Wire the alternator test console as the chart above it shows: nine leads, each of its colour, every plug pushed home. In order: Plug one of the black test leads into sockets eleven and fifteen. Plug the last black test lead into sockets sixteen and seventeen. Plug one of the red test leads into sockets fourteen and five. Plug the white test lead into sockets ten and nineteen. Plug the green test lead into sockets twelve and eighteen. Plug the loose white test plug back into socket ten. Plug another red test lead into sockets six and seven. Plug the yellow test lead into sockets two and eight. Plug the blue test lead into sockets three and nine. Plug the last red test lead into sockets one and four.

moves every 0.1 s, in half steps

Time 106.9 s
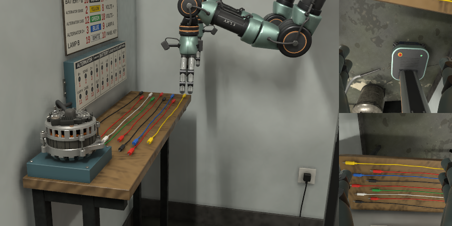C517 R529574670500600500490500401126t500425646i512574647m488574647e605539662 L517574563500600500510500600126t500575645i512426647m488426647e594537556

R502498499 L502498499
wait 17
R503498500t500501500i500499500m500499500 Lt500499500i500501500m500501500
R502500503500504500500t500509500i500491500m500491500 L502500499500506500500t500491500i500509500m500509500
R504500505501508502500t500512500i500488500m500488500 L499502496498514501500t500488500i500512500m500512500
R502502506501510502500t500511499i500489499m500489499 L495504494498522501500t500489500i500511500m500511500
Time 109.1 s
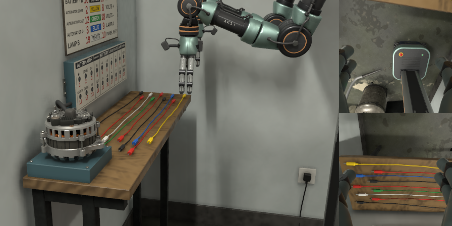C517 R529574670500600500487500401114t500433646i512565647m488565647e606539663 L517574563500600500515500599115t500567646i512435647m488435647e594537556

R500504507501512502500t500508499i500490499m500490499 L494506492497528500500t500492500i500511500m500511500
R500504510500514500500t500506500i500489500m500489500 L493506490496534501500t500494500i500511500m500511500
R501504512501518502500t500506500i500488500m500488500 L493508490496538501500t500494500i500511500m500511500
R502506513501520502500t500506500i500488499m500488499 L491508491496538501500t500494500i500511500m500511500
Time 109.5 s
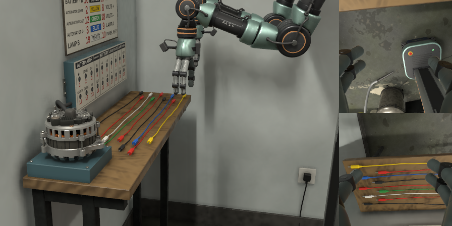C517 R529575672499600501477501403092t500443646i512551647m488551647e606539664 L515576561500600497537503593093t500557646i512448647m488448647e593537555

R502508513501520502500t500507500i500488494m500488494 L491508491496538501500t500493500i500511496m500511496
R501506514503520500500t500508500i500487488m500487488 L492508489497538502500t500492499i500511491m500511491
R501506514503522500500t500509499i500487486m500487486 L492508489497540502500t500492500i500513485m500513485
R501506514501522502500t500509495i500489490m500489490 L492508489496540501500t500491496i500511488m500511488
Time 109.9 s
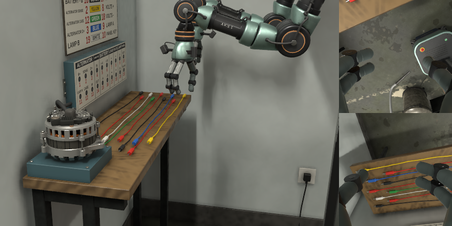C517 R529577675499600502464502407068t500451646i512536638m488536638e606539666 L513578559498600495559505581071t500550646i512462641m488462641e592537554

R502506513501520502500t500509491i500490495m500490495 L492508489496538501500t500491493i500510493m500510493
R502506513501520502500t500510489i500491499m500491499 L492508489496538501500t500491489i500510497m500510497
R501506512501520502500t500512489i500489500m500489500 L493508490496538501500t500488487i500512499m500512499
R501506514501520502500t500510493i500495500m500495500 L492508489496538501500t500490491i500505500m500505500
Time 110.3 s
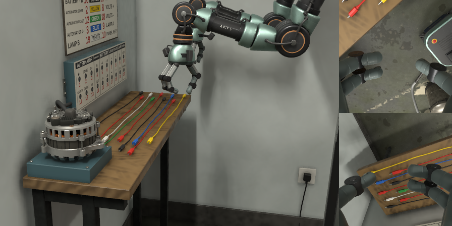C517 R529579679499600503449502414038t500466633i512522631m488522631e607539669 L511580557496600492581508558041t500535634i512477631m488477631e591537553

R501506514501522502500t500507496i500495500m500495500 L492508489497538502500t500492495i500505500m500505500
R501506514503522500500t500505499 L490508490497540502500t500494499i500503500m500503500
R501506514503522500500t500505500 L492508489496540501500t500495500i500503500m500503500
R501506514502520503500t500507500 L492508489496538501500t500492500
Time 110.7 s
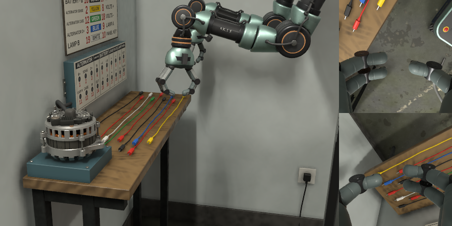C517 R529581682499600505436503423026t500475630i512517631m488517631e607538671 L508582555493599491594510532027t500526630i512482631m488482631e591537551

R502506513501520502500t500506500 L492508489496538501500
R502506513501520502500t500503500 L493508490496540501500t500495500
R501506514501520502500t500502499i500498499m500498499 L493508490496538501500t500500499i500502499m500502499
R501508514501522502500t500502500i500500499m500500499 L492508489496538501500t500497498i500504498m500504498
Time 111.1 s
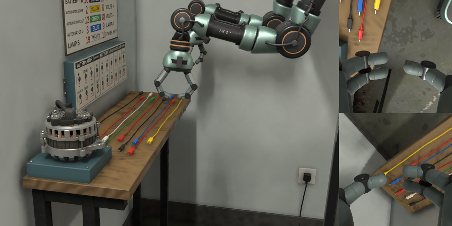C517 R528582685498600506425503433020t500480630i512517631m488517631e607538673 L506584553490599490599511504020t500519629i512483630m488483630e591537549

R499506513501522502500i500501500m500501500 L492508489497538502500t500499500i500501500m500501500
R501506512503522500500 L492508489497540502500t500496499i500502499m500502499
R502506513503520500500 L492510489496540501500t500500501i500498501m500498501
R501506514501520502500 L492508489496540501500
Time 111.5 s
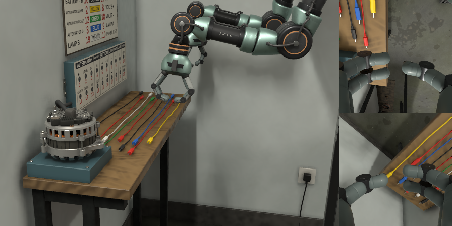C517 R528584688499600508416504446019t500481630i512517631m488517631e607538674 L504587550486599491596511475015t500517628i512485630m488485630e591537547

R501506514501520502500 L492508489496538501500
R501506514502522503500 L492508489496538501500
R502506513502520503500 L492508489496538501500
R502506513501520502500 L492508489497538502500
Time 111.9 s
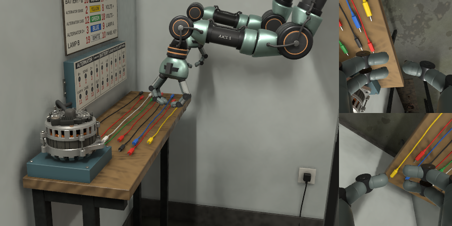C517 R528586691499600509409503459019t500482630i512517631m488517631e607537676 L502589548484598492585510449018t500518629i512483630m488483630e591538545

R501506514503520500500 L493508490497538500500
R501506514503522500500 L492508489496540501500
R499504513501520502500 L490508490496538501500
R501504512501518502500 L492508489496538501500
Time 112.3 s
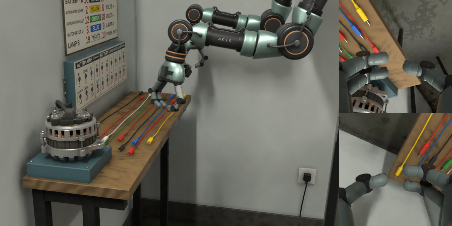C517 R528588694500599510404503474019t500481630i512517631m488517631e607537678 L500591546481598494568508427018t500518629i512483630m488483630e590537542

R501504512501516502500 L492506489497538502500
R501504509501514502500 L495506489498532501500
R502502506501510502500 L495504494498526501500
R502500503500506500500 L496502495498516501500
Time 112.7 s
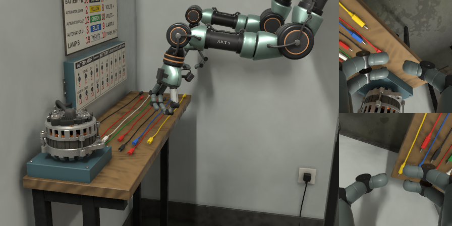C517 R528589696500599511401502484019t500482630i512517631m488517631e606536679 L498592544480598497549507413018t500518629i512483630m488483630e589537539

R502500503500504500500 L499502496497510500500
R501500504500504500500 L500500497500508500500
R502500503500504500500 L500498497500508500500
hold
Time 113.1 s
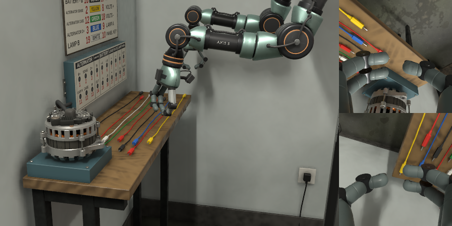C517 R527589697501599511401502487019t500482630i512517631m488517631e606536679 L497593544480598498542507410018t500518629i512483630m488483630e589537538

L502498499
hold
R502498499
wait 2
R502496499 L503498500
R503496498
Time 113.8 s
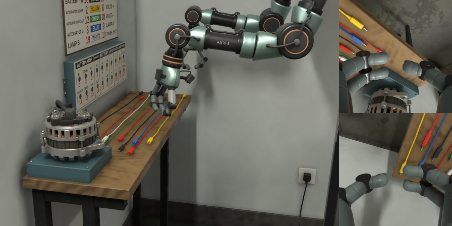C517 R528589697501599511401502487019t500482630i512517631m488517631e606536679 L497593544480598498542506409018t500518629i512483630m488483630e589537538

L504498499
hold
hold
hold
B503500499
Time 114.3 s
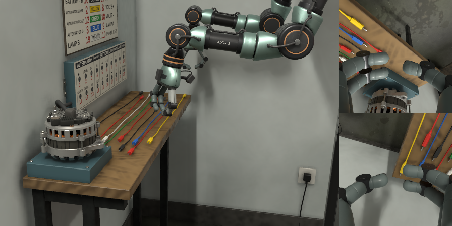C517 R528589697501599511401502487019t500481630i512517631m488517631e606536679 L497593544480598498542506409018t500518629i512483630m488483630e589537538

B512500496
R500498500 L500498500 B524501492
B536501489
B546501486
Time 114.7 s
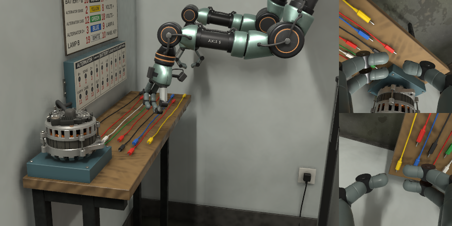C517 R522588700500599511401502489019t500481630i512517631m488517631e599536680 L489592547479598498540507409018t500518629i512483630m488483630e578537540

B554500483
B557500482
B557500482
B553501483
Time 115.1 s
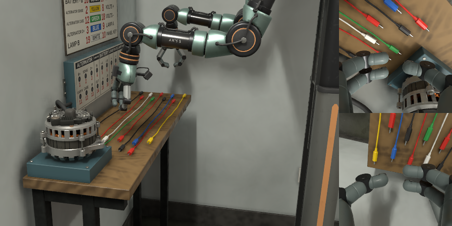C517 R502589708502599511400502494019t500482630i512517631m488517631e580536685 L461593558480598499536506407018t500518629i512483630m488483630e553537546

B546501484
B537500488
B524500492
B512500496
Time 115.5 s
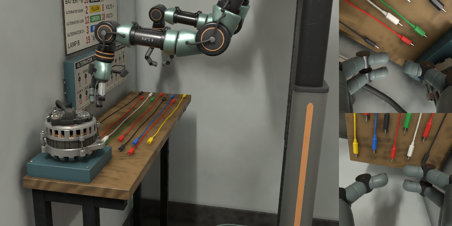C517 R490589715502599511400503497019t500482630i512517631m488517631e568536689 L444593566480598500532506406018t500518629i512483630m488483630e536537551

hold
hold
hold
hold
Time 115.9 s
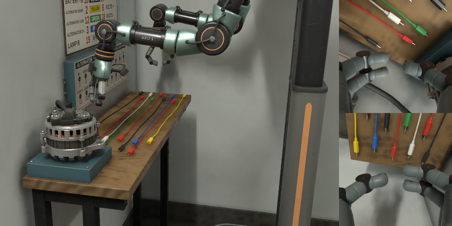C517 R492588715502599511400502498019t500482630i512517631m488517631e568536689 L445592566479598500532507405018t500518629i512483630m488483630e535537551

hold
hold
hold
hold
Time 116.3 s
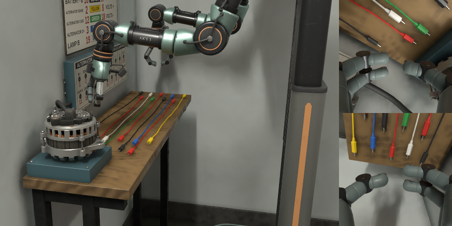C517 R490589715502599511400502498019t500482630i512517631m488517631e567536689 L444593566480598500532506405018t500518629i512483630m488483630e534537551

hold
hold
R500502500 L500502500
R500512500e496514501 L500512500e496512501
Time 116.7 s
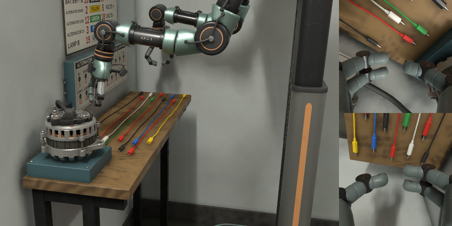C517 R491589715502599511400502498019t500482630i512517631m488517631e567536689 L444593566479598500532506405018t500518629i512483630m488483630e534537551

R502530499e497532500 L502530499e498532501
R503544498e497544500 L502544499e498544501
R502550499e496544498 L502550499e498544501
R502550499e496542498 L502550499e498542501
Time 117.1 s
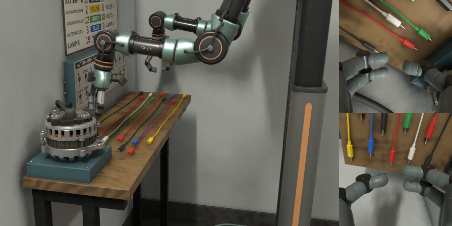C517 R491598715502599511400502498019t500482630i512517631m488517631e567544689 L444602566479598500532506405018t500518629i512483630m488483630e534545551

R502544499e497542500 L502544499e498542501
R502534499e498542501 L502534499e498542501
R502518499e497534502 L502518499e497534500
hold
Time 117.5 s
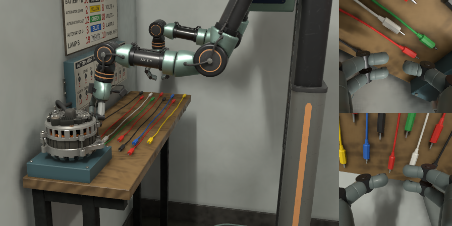C517 R491606715502599511400502498019t500482630i512517631m488517631e567552689 L444609566480598500532506405018t500518629i512483630m488483630e534553551

hold
hold
hold
R500500500 L501500502500502500500
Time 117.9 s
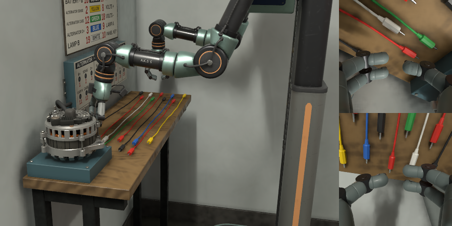C517 R491605715502599511400502498019t500482630i512517631m488517631e567553689 L444609566479598500532506405018t500518629i512483630m488483630e534554551

R491502504500504500500 L496502505498508501500
R481504511501508502500 L493502510498518504500
R470508517501512502500 L486504515498526504500
R464510519504514502500 L483504520496532505500
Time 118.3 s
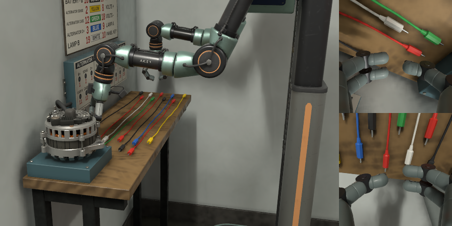C517 R487607717502599511400502503019t500482630i512517631m488517631e563551689 L442610568478598501521506402018t500518629i512483630m488483630e533553552

R458510521504516502500 L479506523498534507500
R455510523502518503500 L481506521498536507500
R455510523502518503500 L481506521498536507500
R459510522504516502500 L481504521495536506500
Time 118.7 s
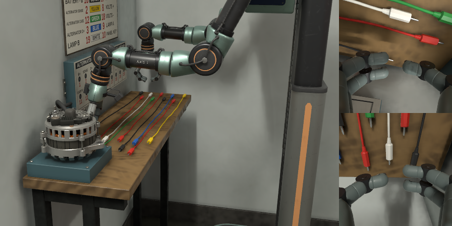C517 R477609722502599513401500515019t500482630i512517631m488517631e552546690 L438612573474597505495504400018t500518629i512483630m488483630e531552554

R466508518504514502500 L481504519495532506500
R472504516502512503500 L485504516496530505500
R480502510502508503500 L489502513498522504500
R486502508501506502500 L493500508500516503500
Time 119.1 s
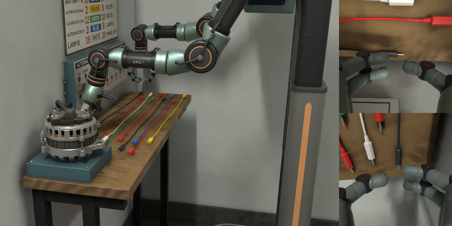C517 R471611725502599514403499523019t500482630i512517631m488517631e544541691 L434613577473596507475500403018t500518629i512483630m488483630e528550556

R494500502
L500498500501502502500
hold
hold
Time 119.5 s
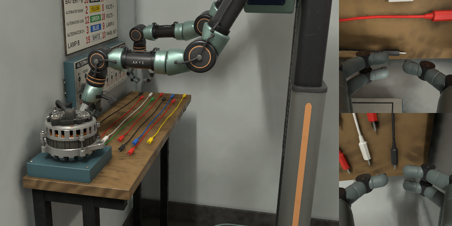C517 R470611726502599514403499525019t500482630i512517631m488517631e542539691 L433613577472596509471500404018t500518629i512483630m488483630e528550556

L489520498500498500500
L477542499500494500500
L476544500
L486534501
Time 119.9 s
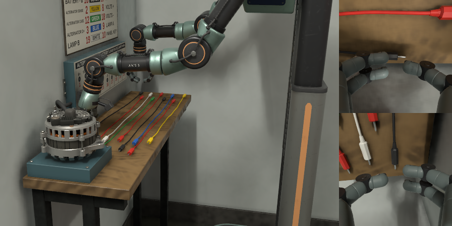C517 R470611726502599514403499525019t500482630i512517631m488517631e543540691 L429620577472596508473500404018t500518629i512483630m488483630e523547557

R503498500 L493526500498498501500
L502520499
L515510497501500502500
L527502493
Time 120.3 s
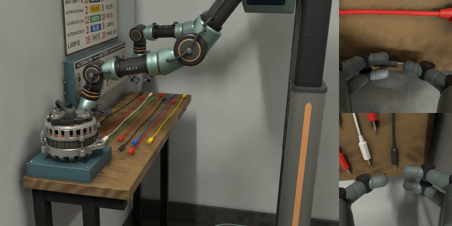C517 R470612726502599514403499525019t500482630i512517631m488517631e543540691 L429624577471595508474500403018t500518629i512483630m488483630e521546558

L536500491
L536500491
L536500491
L532494494m500499501
